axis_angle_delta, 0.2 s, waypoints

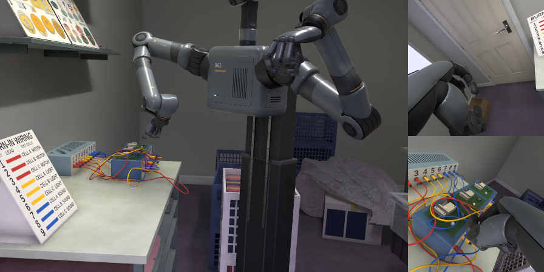R 229 -368 987, 16 -16 -97, -47 -88 7, 0, tips 40 67 101, 25 42 66, 6 39 69, -13 36 64. L 392 440 1297, 20 -2 -98, -97 11 -20, 10, tips 18 -28 107, 26 -65 109, 6 -44 75, -13 -40 67. Base. Camera 1235 1110 1307, -66 -74 -16, -75 66 4

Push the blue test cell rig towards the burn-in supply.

right position: 0.0 0.2 -0.7; rotation: 0.75 0.57 -0.33 0.7; thumb: -0.2 -0.2 0.1; index: 0.0 0.0 -0.1; middle: 0.0 0.1 -0.4; ring: 0.0 0.1 -0.4
left position: 0.0 0.0 0.0; gripper: 1.0; thumb: 0.0 0.0 -0.1; index: 0.0 -0.1 0.0; middle: 0.0 0.0 0.0; ring: 0.0 -0.1 0.0
base: 0.0 0.0 0.0
